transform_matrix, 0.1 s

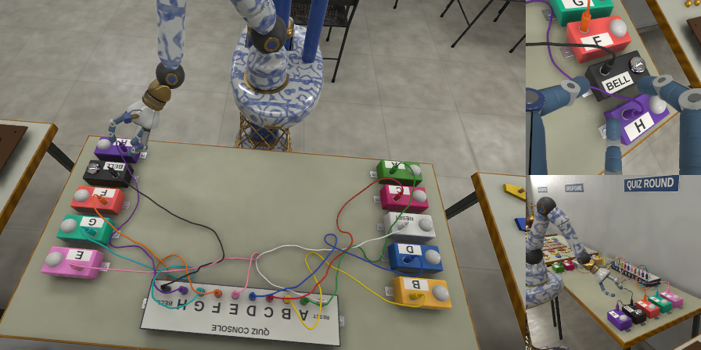R 393 -393 145, 49 -57 -66, -76 -65 -1, 57, tips 0 -36 146, 31 18 146, -31 18 147. Base. Camera 857 23 844, -49 -1 -87, -7 100 3
matrix: 0.423 -0.761 0.491 0.393 -0.505 -0.648 -0.570 -0.393 0.752 -0.007 -0.659 0.145; gripper: 0.057; thumb: 0.000 -0.036 0.146; index: 0.031 0.018 0.146; middle: -0.031 0.018 0.147
base: 0.000 0.000 0.000

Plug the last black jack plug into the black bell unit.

matrix: 0.425 -0.762 0.489 0.381 -0.508 -0.648 -0.568 -0.390 0.749 -0.007 -0.662 0.178; thumb: 0.000 -0.037 0.146; index: 0.032 0.019 0.146; middle: -0.032 0.018 0.146
